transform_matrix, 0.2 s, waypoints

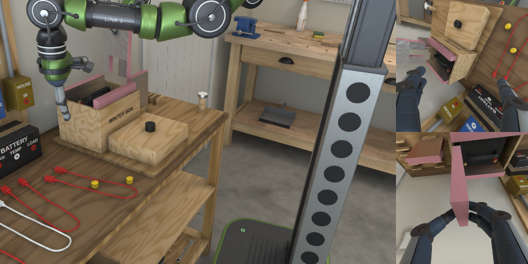R 641 102 365, 64 -11 -76, 17 99 0, 15, tips 0 -16 145, 12 16 147, -12 16 146. L 606 413 268, 10 -64 -76, -12 76 -64, 126, tips 0 75 145, 12 -74 147, -12 -74 147. Base. Camera 70 1191 642, 22 -86 -47, -96 -28 7
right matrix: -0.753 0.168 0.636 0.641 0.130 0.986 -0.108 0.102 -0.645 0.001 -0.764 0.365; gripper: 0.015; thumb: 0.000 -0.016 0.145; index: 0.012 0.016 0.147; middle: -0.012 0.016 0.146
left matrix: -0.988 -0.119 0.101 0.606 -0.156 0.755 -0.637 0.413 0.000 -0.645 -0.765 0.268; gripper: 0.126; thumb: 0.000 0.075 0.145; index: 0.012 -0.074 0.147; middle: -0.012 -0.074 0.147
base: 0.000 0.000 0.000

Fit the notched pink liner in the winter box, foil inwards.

right matrix: -0.757 0.153 0.635 0.642 0.121 0.988 -0.094 0.102 -0.642 0.006 -0.767 0.361; gripper: 0.000; thumb: 0.000 -0.004 0.140; index: 0.012 0.005 0.142; middle: -0.012 0.005 0.142
left matrix: -0.987 -0.124 0.101 0.606 -0.160 0.757 -0.633 0.413 0.002 -0.641 -0.767 0.267
